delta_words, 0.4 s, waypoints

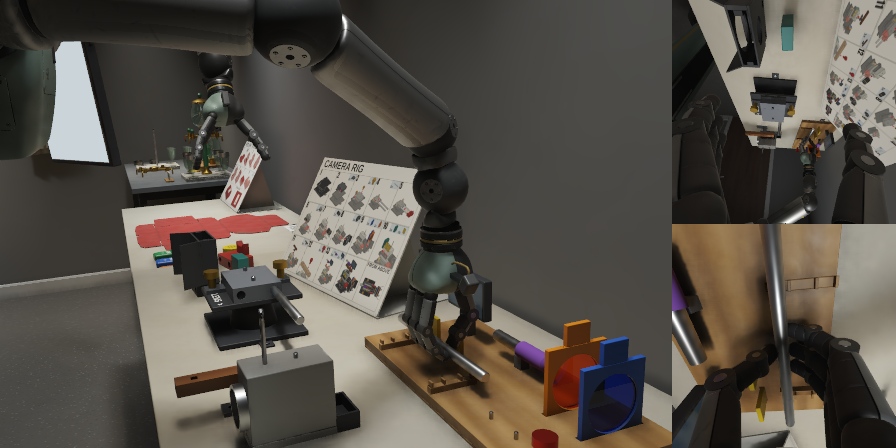R 140 369 844, 0 100 1, -94 1 -34, 9, tips 0 -15 144, 23 11 147, 0 12 147, -23 12 147. L -237 128 1346, 16 88 -45, 94 1 35, 126, tips 0 76 145, 23 -74 147, 0 -74 147, -23 -74 147. Base. Camera 406, -1 21 98, 100 5 0

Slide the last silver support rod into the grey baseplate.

R left 28 up 51 away 4 tipaway 0 close 9t500524488i500485494m500486494r500485494 L right 0 tipaway 0 B500500500
